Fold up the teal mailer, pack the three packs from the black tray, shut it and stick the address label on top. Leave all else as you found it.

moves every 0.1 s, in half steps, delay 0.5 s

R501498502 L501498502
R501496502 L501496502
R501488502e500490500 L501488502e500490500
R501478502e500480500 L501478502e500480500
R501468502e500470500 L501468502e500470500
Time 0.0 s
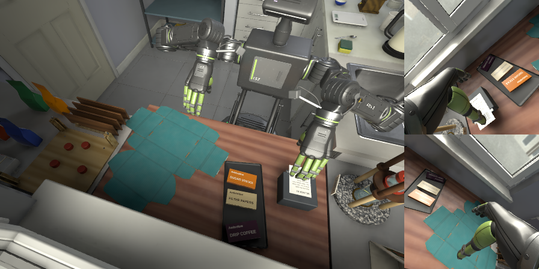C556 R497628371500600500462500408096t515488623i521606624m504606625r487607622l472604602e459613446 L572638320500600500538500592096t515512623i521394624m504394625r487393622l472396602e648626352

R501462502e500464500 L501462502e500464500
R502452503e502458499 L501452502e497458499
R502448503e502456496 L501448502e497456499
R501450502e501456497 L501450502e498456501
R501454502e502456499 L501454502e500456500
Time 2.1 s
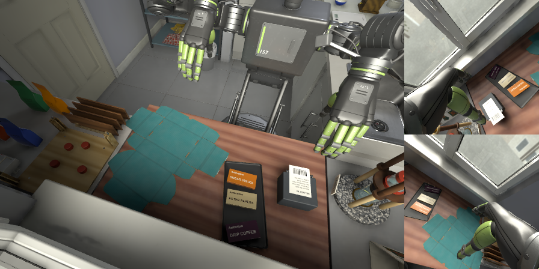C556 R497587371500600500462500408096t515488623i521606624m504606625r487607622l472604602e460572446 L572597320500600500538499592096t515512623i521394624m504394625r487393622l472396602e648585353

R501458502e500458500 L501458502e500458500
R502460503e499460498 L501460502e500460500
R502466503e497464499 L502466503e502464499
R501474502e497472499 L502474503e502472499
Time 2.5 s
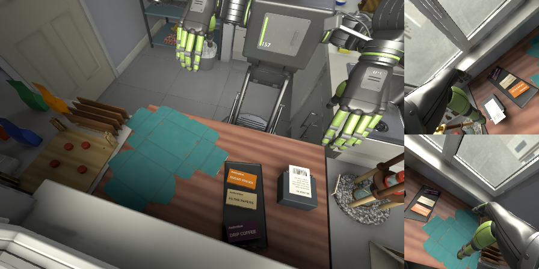C556 R497579371500600500462500408096t515488623i521606624m504606625r487607622l472604602e460563446 L572589320500600500538499592096t515512623i521394624m504394625r487393622l472396602e648576352

R501486502e500484500 L501486502e500486500
hold
hold
L502494503
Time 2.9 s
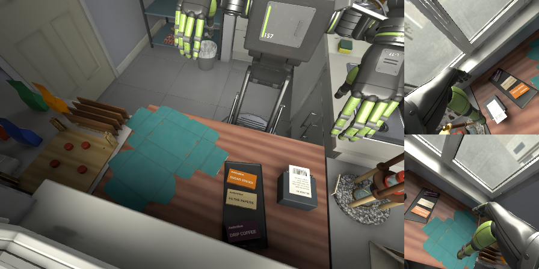C556 R497570371500600500462500408096t515488623i521606624m504606625r487607622l472604602e460554446 L572579320500600500538500592096t515512623i521394624m504394625r487393622l472396602e648568352

hold
hold
B500498500
B500491500
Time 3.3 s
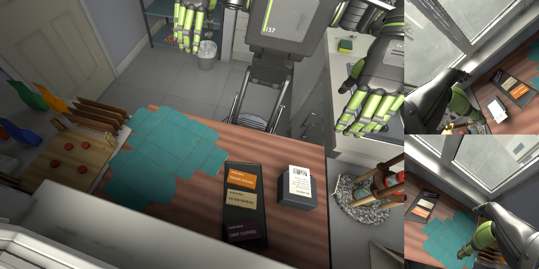C556 R497569371500600500462500408096t515488623i521606624m504606625r487607622l472604602e459552446 L572578320500600500538499592096t515512623i521394624m504394625r487393622l472396602e648566352

B500481500
R494498506 B500469500
B500459500
B500451500
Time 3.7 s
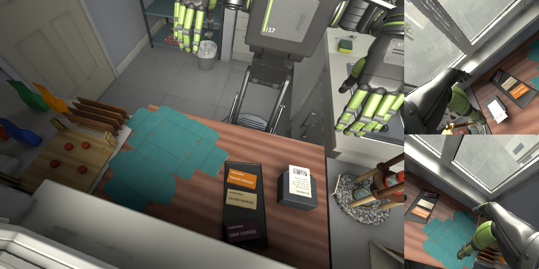C556 R497568371500600500462500408096t515488623i521606624m504606625r487607622l472604602e459552447 L572578320500600500538499592096t515512623i521394624m504394625r487393622l472396602e648566353

B500446500
B500444500
B500444500
B499446500
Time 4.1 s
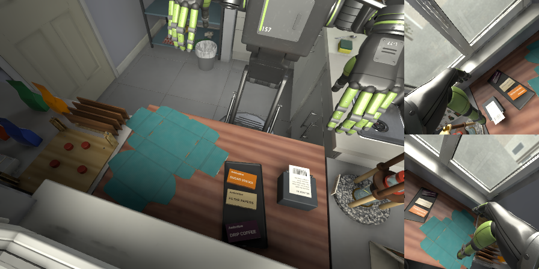C556 R490568374500600500462500408096t515488623i521606624m504606625r487607622l472604602e448553452 L564578323500600501538499593096t515512623i521394624m504394625r487393622l472396602e636566357

B499452500
B500459499
B500467499
B500477500
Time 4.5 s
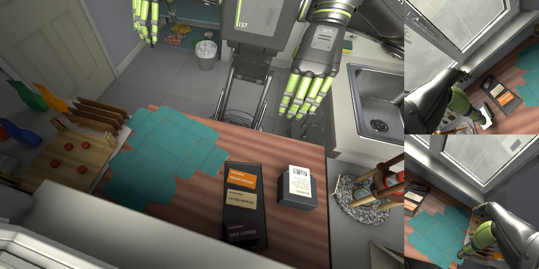C556 R463568385501600500462500408096t515488623i521606624m504606625r487607622l472604602e426552461 L538578334500600500538500592096t515512623i521394624m504394625r487393622l472396602e614566367

B500490501
hold
hold
hold
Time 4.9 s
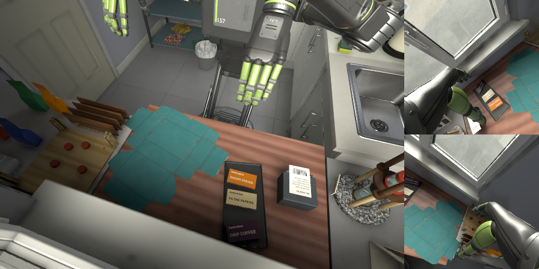C556 R447568393501600500461500408096t515488623i521606624m504606625r487607622l472604602e409552468 L521577342501600500538500592096t515512623i521394624m504394625r487393622l472396602e597566374

hold
hold
hold
hold
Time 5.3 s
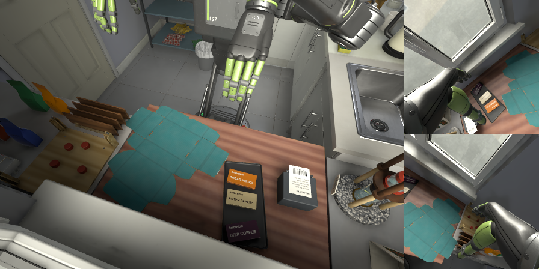C556 R445568393500600500462500408096t515488623i521606624m504606625r487607622l472604602e407552468 L519578342500600501538499592096t515512623i521394624m504394625r487393622l472396602e595566375

hold
hold
hold
E498510
